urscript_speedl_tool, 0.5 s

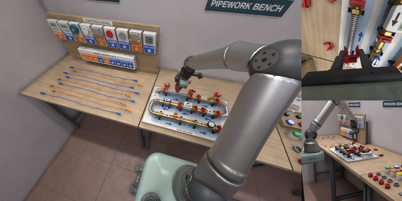R 184 572 530, -11 98 17, -1 17 -99, 39. Base. Camera 707, 0 81 59, 100 0 0

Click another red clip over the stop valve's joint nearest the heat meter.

speedl(in_tool([-0.034, 0.155, 0.016, -0.10, -0.88, 0.58]), a=5)
rq_move(255)
set_base([0.000, 0.000, 0.000])
